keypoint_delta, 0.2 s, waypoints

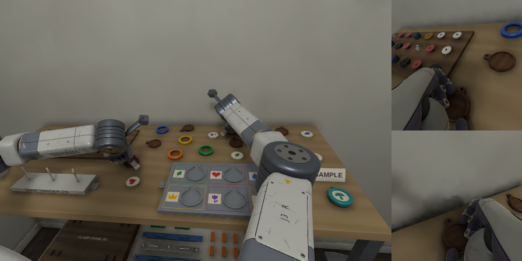R 115 455 746, -23 91 34, 82 0 57, 28, tips 16 17 107, 16 78 108, 6 43 73, -10 40 65, -21 39 59. L -253 455 579, 20 97 17, 64 0 -77, 28, tips 16 -17 107, 17 -77 108, 6 -43 73, -10 -40 65, -21 -39 58. Base. Camera 458, -4 51 86, 100 7 0

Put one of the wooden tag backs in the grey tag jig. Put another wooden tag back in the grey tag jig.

R500499500512501509488501491t500503499i500495499m500500497r500500497l500500498 L500499500491500512510500489t500497499i500504499m500500497r500500497l501500498
